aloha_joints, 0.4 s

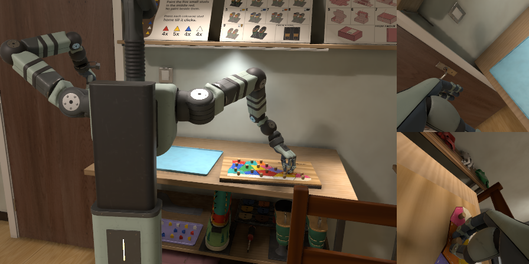R joints 117 42 1 83 62 -16 68, 339 -583 814, -3 -3 -100, -66 -75 4, 7, tips 12 29 105, 20 47 106, 5 49 105, -9 35 53. L joints 167 58 45 120 72 -12 -34, 440 299 1117, 0 0 -100, -100 0 0, 81, tips 13 10 103, 18 -89 104, 3 -89 105, -11 -90 102. Torso joints 704. Base. Camera -1097 -281 1364, 96 6 -26, 6 -100 2
[2.915, 1.020, 0.784, 2.103, 1.255, -0.212, -0.595, 1.00, 0.013, 0.010, 0.103, 0.018, -0.089, 0.104, 0.003, -0.089, 0.105, -0.011, -0.090, 0.102, 2.040, 0.740, 0.017, 1.445, 1.077, -0.277, 1.188, 0.08, 0.012, 0.029, 0.105, 0.020, 0.047, 0.106, 0.005, 0.049, 0.105, -0.009, 0.035, 0.053, 0.704, 0.000, 0.000, 0.000]

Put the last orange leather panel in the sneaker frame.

[2.915, 1.019, 0.784, 2.102, 1.255, -0.212, -0.595, 1.00, 0.013, 0.010, 0.103, 0.018, -0.089, 0.104, 0.003, -0.089, 0.105, -0.011, -0.090, 0.102, 2.040, 0.739, 0.018, 1.445, 1.077, -0.278, 1.188, 0.12, 0.012, 0.027, 0.105, 0.020, 0.048, 0.106, 0.005, 0.050, 0.105, -0.009, 0.035, 0.053, 0.704, 0.000, 0.000, 0.000]
